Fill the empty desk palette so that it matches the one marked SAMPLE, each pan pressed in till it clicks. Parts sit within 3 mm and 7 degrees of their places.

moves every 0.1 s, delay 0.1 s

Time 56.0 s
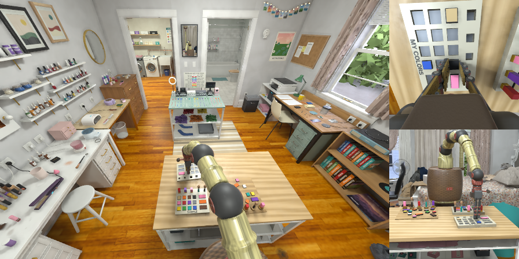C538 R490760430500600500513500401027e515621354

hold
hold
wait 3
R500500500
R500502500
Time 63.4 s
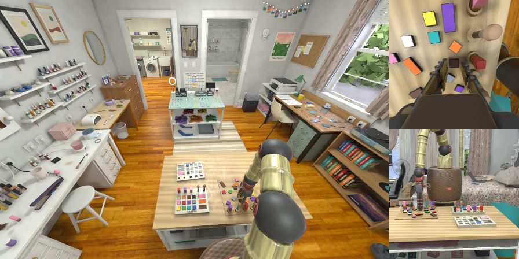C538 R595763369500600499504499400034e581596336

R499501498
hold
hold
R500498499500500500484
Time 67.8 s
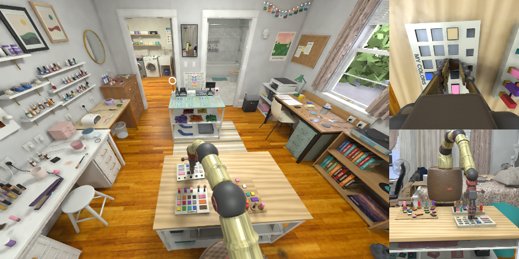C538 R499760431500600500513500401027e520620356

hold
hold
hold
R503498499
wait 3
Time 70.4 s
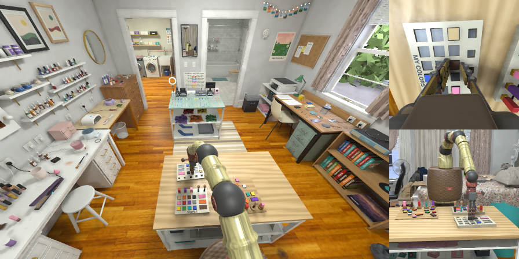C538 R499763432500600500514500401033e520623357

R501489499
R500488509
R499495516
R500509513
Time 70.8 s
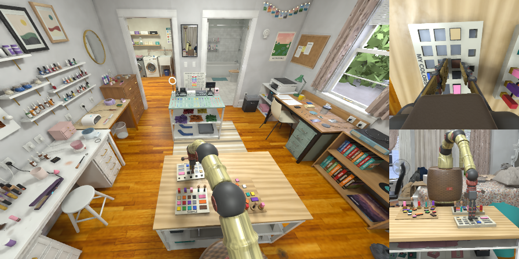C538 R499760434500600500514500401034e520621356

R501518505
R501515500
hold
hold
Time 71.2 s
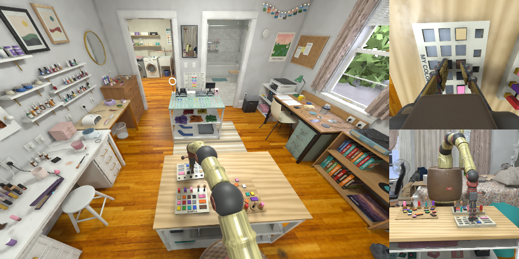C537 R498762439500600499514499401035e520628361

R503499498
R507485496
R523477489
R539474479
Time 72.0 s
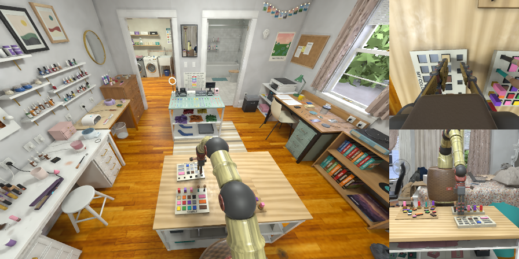C538 R519754427500600501514501401034e530610355

R553499474
R553498473
R553497473
R552498473
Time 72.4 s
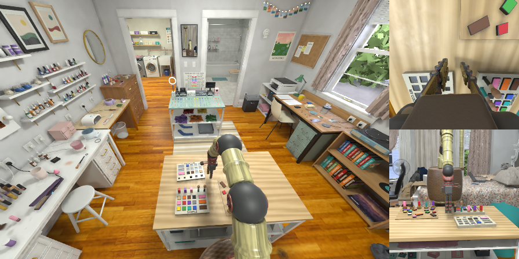C538 R538755417500600500514500401034e543603351

R552499473
R552499474
R552499473
R552498474
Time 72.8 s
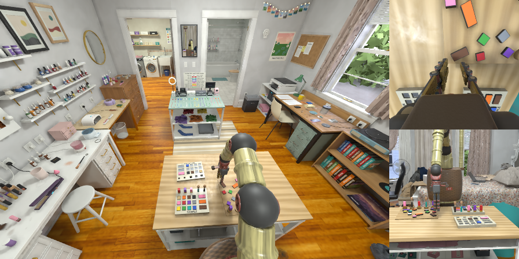C538 R562755406500600500514500401034e555599348

R551498473
R551498474500501500500
R551498473
R552498473
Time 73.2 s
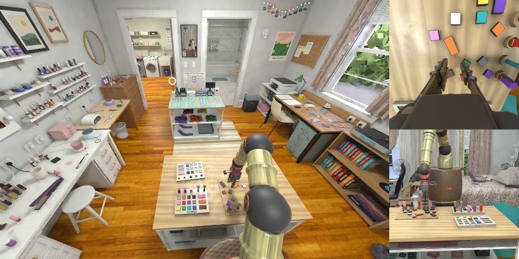C538 R583755396499600501513501401034e569596344

R551498473
R550499474
R544501477
R536502482
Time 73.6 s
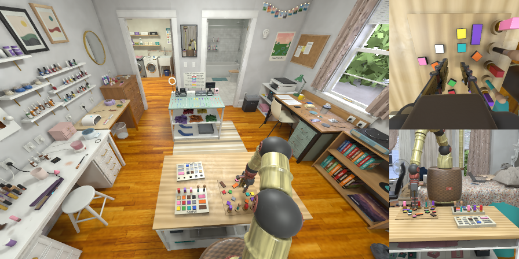C538 R602755386499600501513501401034e582595338

R521504489
R508505495
hold
hold
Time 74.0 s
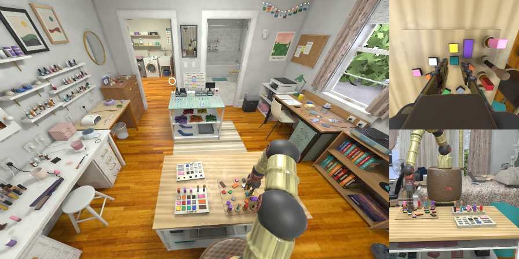C538 R611757382499600500513500401034e588597336

hold
hold
hold
hold
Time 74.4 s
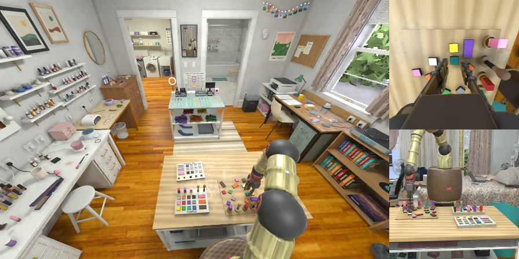C538 R612757382500600500513500401034e589597336

R498499499
hold
hold
hold
R498506498
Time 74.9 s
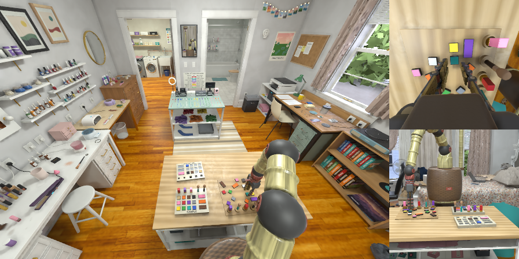C538 R611757382500600500513500401034e588597336

R497515497
R497519497
R499514499
R499507499
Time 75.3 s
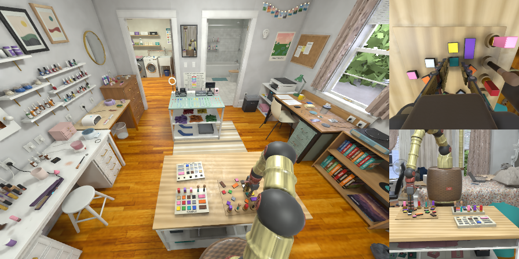C538 R611763381500600500513500401034e589601338

hold
hold
R499498498
hold
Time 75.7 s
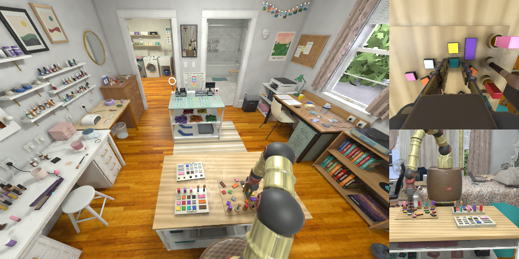C538 R611765381500600500513500401034e589603338

hold
R499498499500500500484
R499498499
hold
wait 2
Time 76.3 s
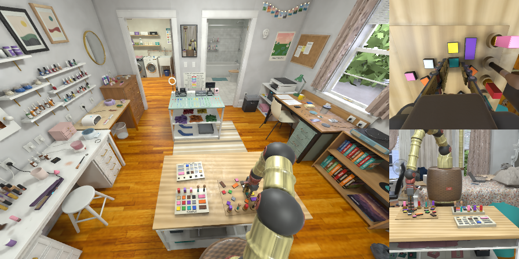C538 R611765381500600500513500401034e589603338

hold
hold
hold
hold
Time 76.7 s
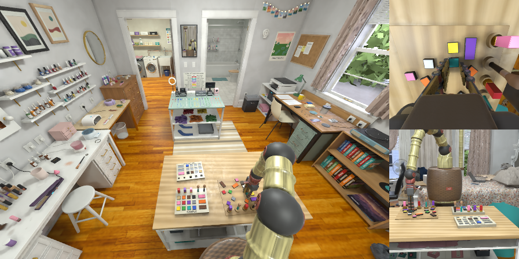C538 R611765381500600500513500401027e589603338

hold
R499493499
R498483500
R489477506
R474478514
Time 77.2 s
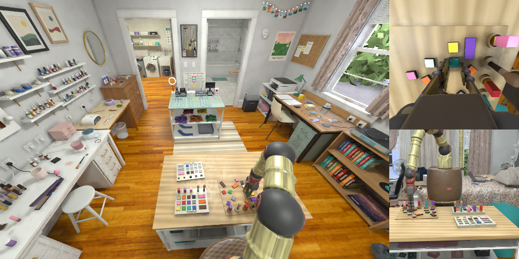C538 R610763381500600500513500401027e588601337

R460485522
R453491528
R451496529
R451498529
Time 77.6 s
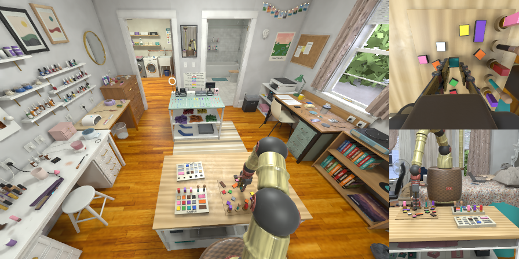C538 R599757388500600500513500401027e578597341

R451498529
R450498528
R450499528
R450498529
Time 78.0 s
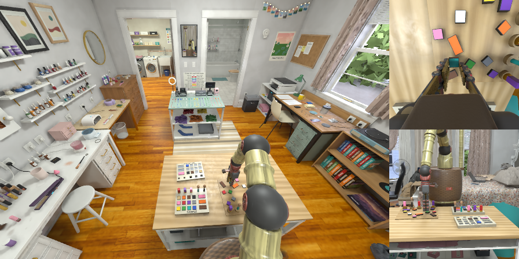C538 R577756401500600499513499401027e565599346

R450499528
R450498529
R450498529
R450498529
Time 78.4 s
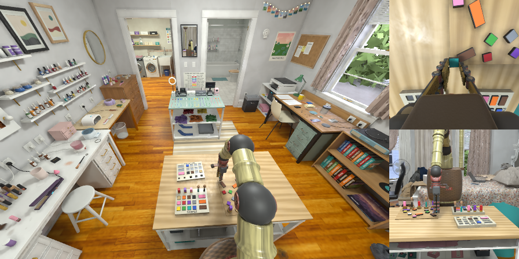C538 R557756414500600499513499401027e553603351

R450498529501500500500
R451498529
R451498529
R451499528
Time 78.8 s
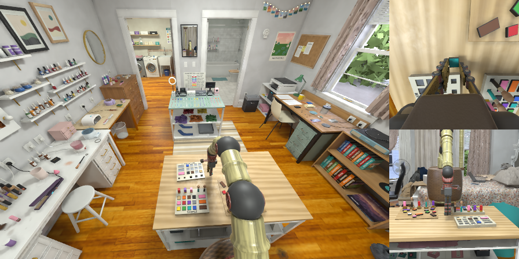C538 R536756426501600500513499401027e541610355

R451499528
R451498529
R450498529
R450499529
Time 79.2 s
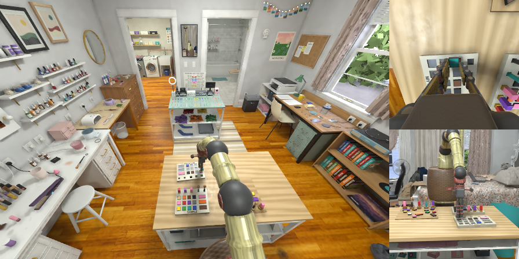C538 R517756438501600499513499401027e530620358

R455501526
R462504523
R474506515
R488507506
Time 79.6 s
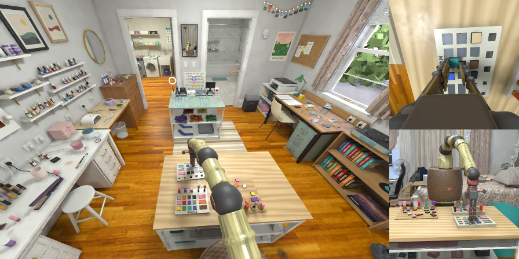C538 R498757449501600499513499401027e521635360

R498505501
hold
hold
hold
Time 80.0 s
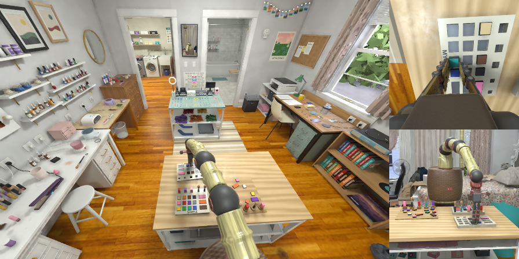C538 R494760451500600500513500401027e519641360

hold
hold
R502498498
R503497497
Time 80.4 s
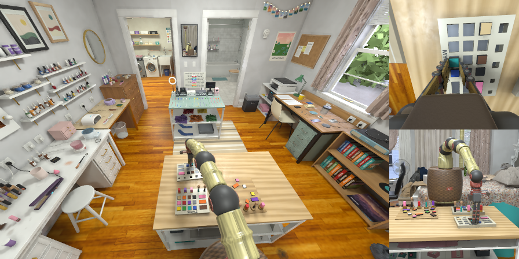C538 R494760451500600500513500401027e519641360

hold
hold
R502498498
hold
hold
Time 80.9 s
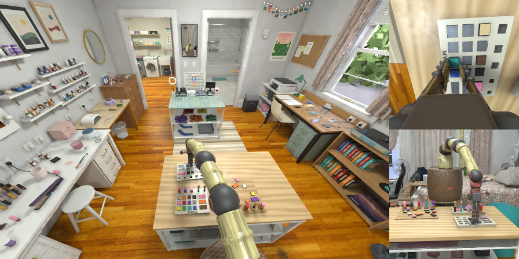C538 R495760451500600500513500401027e519640360

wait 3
R501500498
R500502498500499500500
R500505498
R501505498
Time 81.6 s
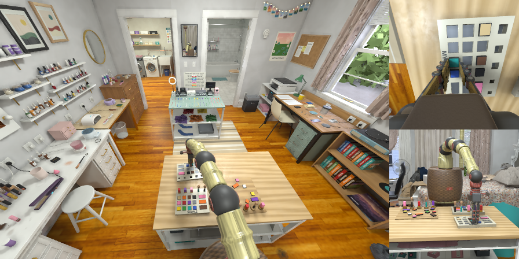C538 R495760451500600500513500401027e519641361

R502505498
R502504498
R501503498
hold
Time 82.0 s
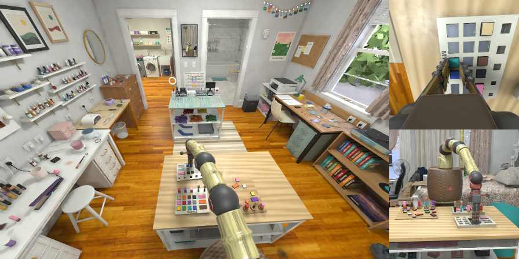C538 R494763451500600500514500401027e519643361

hold
R501502498500500500510
R501502498500500500507
hold
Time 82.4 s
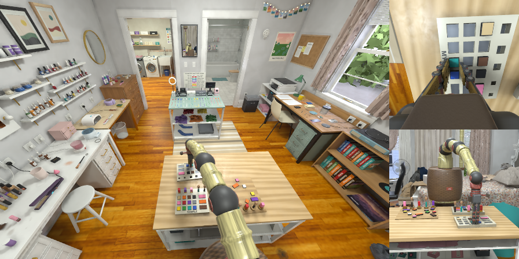C538 R494763451500600500514500401027e519644361

hold
hold
hold
hold
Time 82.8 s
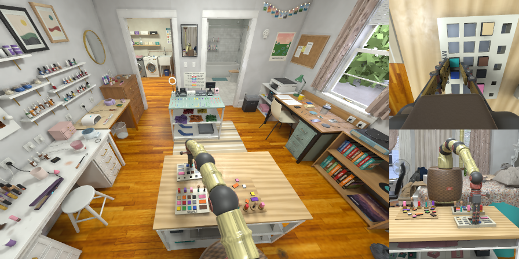C538 R494763451500600500514500401033e519644361

hold
R502498497
R502491497
R504488493
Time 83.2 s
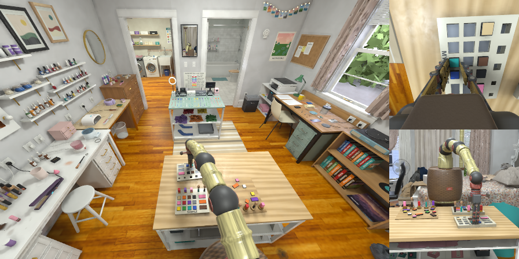C538 R494763451500600500514500401033e519644361

R509490485
R511501481
R508513488
R503516496
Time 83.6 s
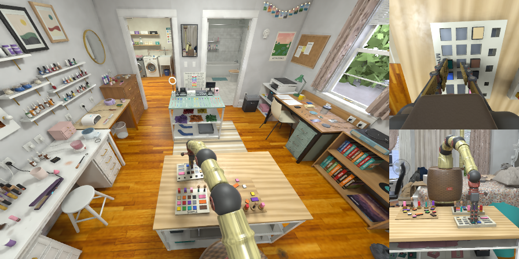C538 R497761446500600501514501401034e520635360

R502515496
hold
hold
hold
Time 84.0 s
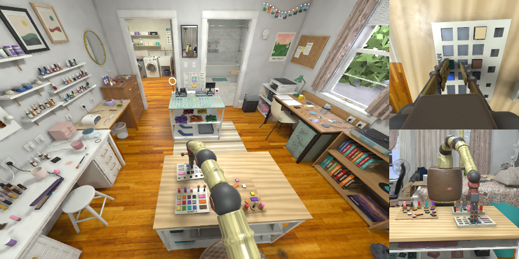C538 R497762449500600503514503401034e520637361

R504498491497500500528
R508484489
R521477483497498499500
R533475479499495500500
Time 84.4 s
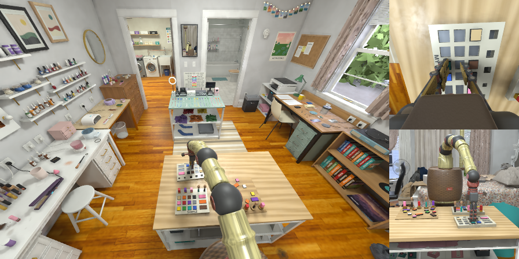C538 R499759445500600501514501401035e521633359

R542484471499493500500
R545492471499493500500
R544497472499493500500
R544499473499493500500
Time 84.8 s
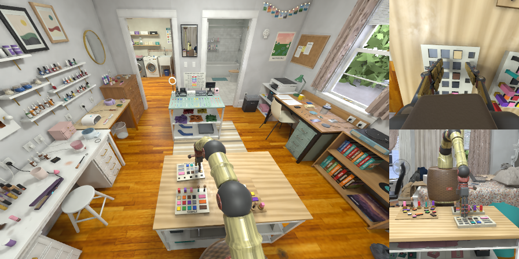C538 R515754435500600501523501403063e528617357

R544499472500493500500
R543498471500493500500
R543497470499493500500
R543497471499493499500
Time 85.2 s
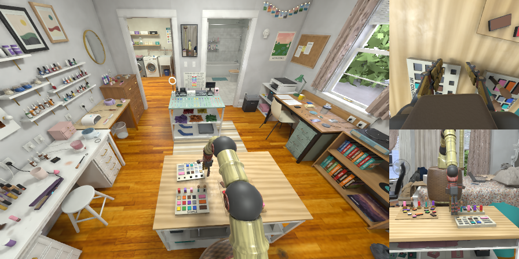C538 R530755425499600501532501405063e538608353

R544498472499493499500
R543499471499493499500
R543499472500493500500
R542499472500493500500
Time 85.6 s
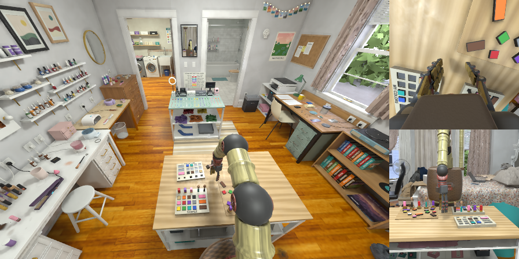C538 R550754412500600500542500409063e548602350

R539500474500493500500
R533502477499493499500
R520505486
R507506494
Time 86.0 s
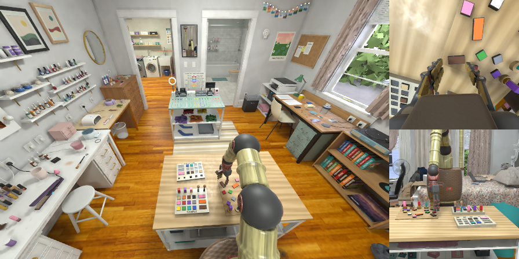C538 R564755404499600501550501413063e558598347

hold
R498500499
hold
hold
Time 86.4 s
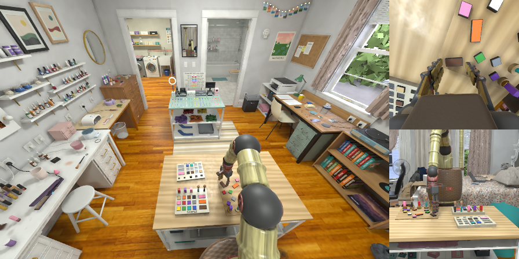C538 R566757402500600500551500414063e559600347

hold
R500498499
R499498499
R498498500
hold
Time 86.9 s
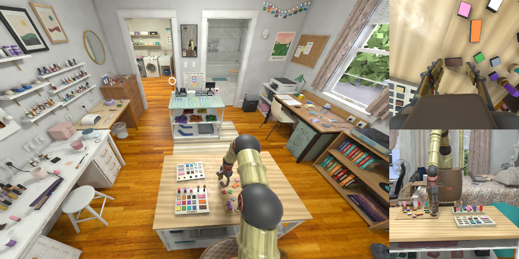C538 R566757403500600500551500414063e559600347

hold
hold
R499508498500499500500
R498517499
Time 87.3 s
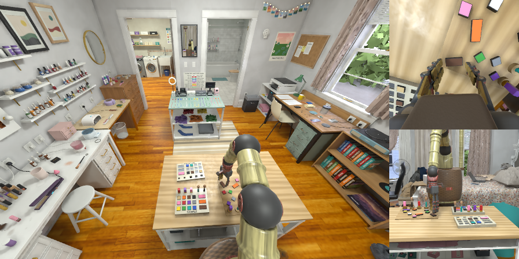C538 R566757403500600500551500414063e559600347

R498520498
R498513500501500500500
R499506499
hold
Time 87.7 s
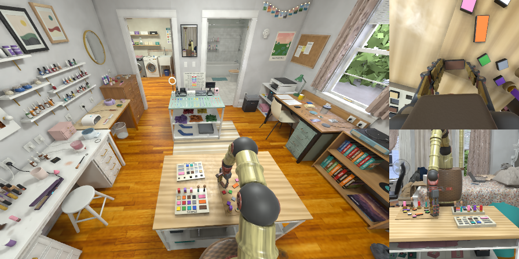C538 R565765402500600499552499414063e559605349

hold
hold
R499498499500500500483
hold
hold
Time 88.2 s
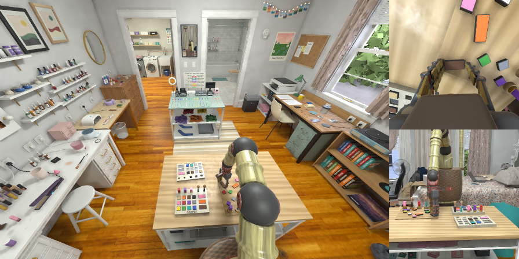C538 R565765403500600500552500414063e559606350

hold
hold
hold
hold
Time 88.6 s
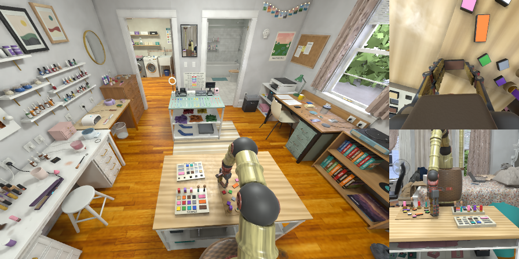C538 R565765403500600500552500414056e559606350

hold
R500497499
R499488499
R495479501500499500500
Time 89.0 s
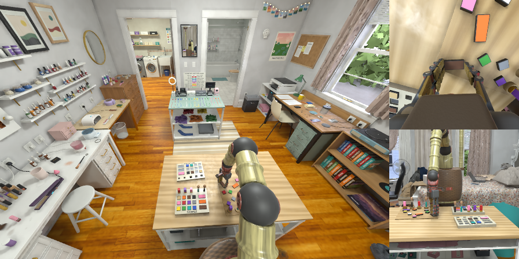C538 R565765403500600500552500414055e559606349

R480476508500493500500
R465482515500487500500
R455489521500484500500
R452495521500484500500
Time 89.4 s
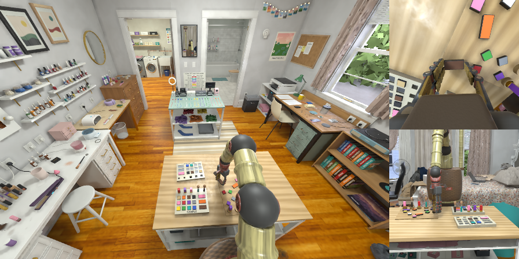C538 R560758405500600500557500418055e553601349

R452497522500484500500
R452498521500484501500
R453498521501484501500
R453498521501484501500
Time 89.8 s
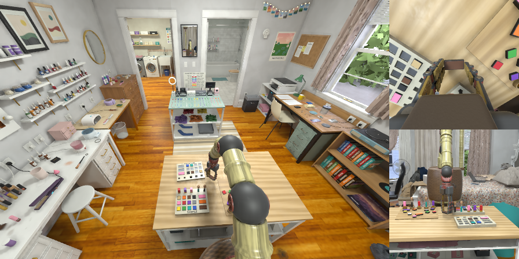C538 R541756414501600499574499433055e542604351

R452498522501484501500
R452498522500484501500
R452499522500484500500
R453499522501484500500
